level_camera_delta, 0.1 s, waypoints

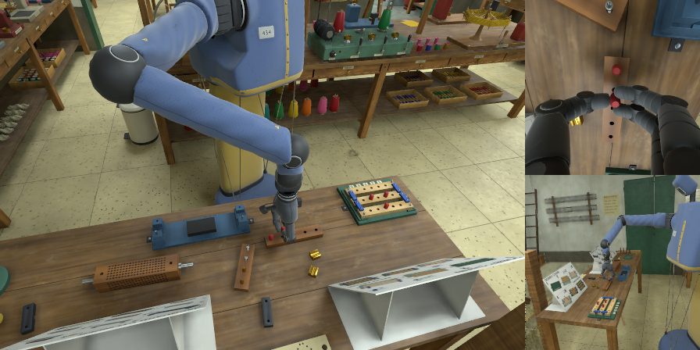R 90 824 596, 1 100 -1, -25 1 97, 3, tips 0 -14 158, 15 11 160, -15 12 160. Base. Camera 880, 2 68 73, 100 -2 0

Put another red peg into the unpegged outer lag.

R500490500500500501497t500502499i500498500m500498499 B500500500
